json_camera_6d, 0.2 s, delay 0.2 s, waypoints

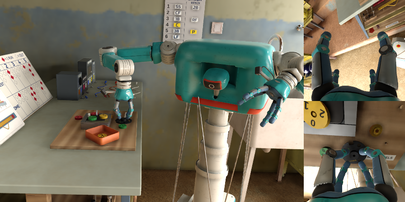R -126 63 1146, -4 96 28, 64 -19 75, 36, tips 0 -25 123, 25 0 123, 0 24 124, -24 0 123. L 336 31 835, -73 68 -2, -36 -36 86, 126, tips 0 73 123, 73 0 123, 0 -73 123, -73 0 123. Base. Camera 431, 5 -96 -28
{"right": {"position": [-0.126, 0.063, 1.146], "rotation": [-0.771, -0.210, 0.601, 0.635, -0.194, 0.748], "gripper": 0.036, "thumb": [0.000, -0.025, 0.123], "index": [0.025, 0.000, 0.123], "middle": [0.000, 0.024, 0.124], "ring": [-0.024, 0.000, 0.123]}, "left": {"position": [0.336, 0.031, 0.835], "rotation": [-0.579, -0.636, -0.510, -0.357, -0.364, 0.860], "gripper": 0.126, "thumb": [0.000, 0.073, 0.123], "index": [0.073, 0.000, 0.123], "middle": [0.000, -0.073, 0.123], "ring": [-0.073, 0.000, 0.123]}, "base": [0.000, 0.000, 0.000]}

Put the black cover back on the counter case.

{"right": {"position": [-0.127, 0.074, 1.149], "rotation": [-0.772, -0.209, 0.600, 0.634, -0.194, 0.748], "gripper": 0.036, "thumb": [0.000, -0.025, 0.123], "index": [0.024, 0.000, 0.123], "middle": [0.000, 0.024, 0.124], "ring": [-0.024, 0.000, 0.124]}, "left": {"position": [0.336, 0.031, 0.835], "rotation": [-0.579, -0.637, -0.509, -0.357, -0.364, 0.860], "gripper": 0.126, "thumb": [0.000, 0.073, 0.123], "index": [0.073, 0.000, 0.123], "middle": [0.000, -0.073, 0.123], "ring": [-0.073, 0.000, 0.123]}, "base": [0.000, 0.000, 0.000]}
